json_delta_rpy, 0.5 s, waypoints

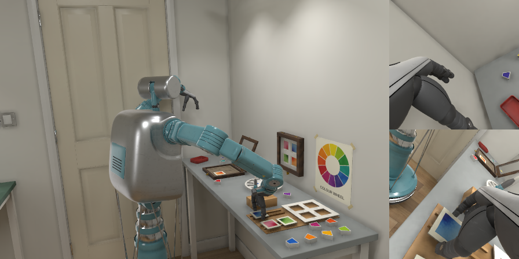R 258 -536 24, 0 0 -100, 35 94 0, 38, tips 15 10 125, 15 82 126, 6 44 69. L 551 380 373, 0 0 -100, -100 0 0, 96, tips 15 12 123, 21 -106 124, 4 -106 125. Base. Camera -629 -1401 622, 55 81 -18, 82 -57 -5

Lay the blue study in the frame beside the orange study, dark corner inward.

{"right": {"position": {"x": -17.0, "y": 57.9, "z": 74.5}, "rotation": {"roll": 0.0, "pitch": -0.1, "yaw": 0.2}, "grip": 0.24, "thumb": {"thumb_x": 0.3, "thumb_y": 2.4, "thumb_z": -0.1}, "index": {"index_x": 0.2, "index_y": -3.0, "index_z": -0.1}, "middle": {"middle_x": 0.0, "middle_y": 0.0, "middle_z": 0.5}}, "left": {"position": {"x": -0.2, "y": 0.3, "z": 0.3}, "rotation": {"roll": 0.1, "pitch": 0.0, "yaw": 0.0}}, "base": {"forward": -0.1, "left": -0.5, "turn_left": 0.0}}
